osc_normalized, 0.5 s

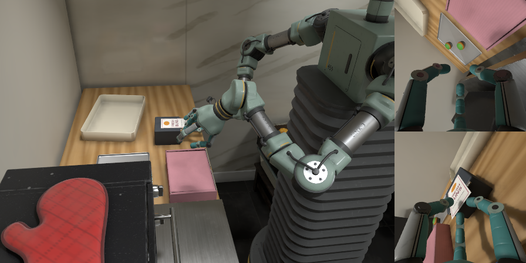R 548 -315 77, 97 -5 -26, -26 2 -97, 30, tips 0 -23 147, 20 11 147, -20 11 147. L 597 79 266, 60 -28 -75, -69 31 -66, 44, tips 0 29 146, 26 -15 147, -26 -15 146. Base. Camera 697 952 870, -12 -83 -55, -99 13 3

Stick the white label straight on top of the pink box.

[0.007, -0.003, 0.003, 0.000, 0.000, 0.000, 0.71, 0.000, 0.032, 0.000, -0.027, -0.013, -0.001, 0.027, -0.013, -0.001, 0.000, 0.000, 0.000, 0.000, 0.000, 0.000, 0.38, 0.000, 0.000, 0.000, 0.000, 0.000, 0.000, 0.000, 0.000, 0.000, 0.000, 0.000, 0.000]
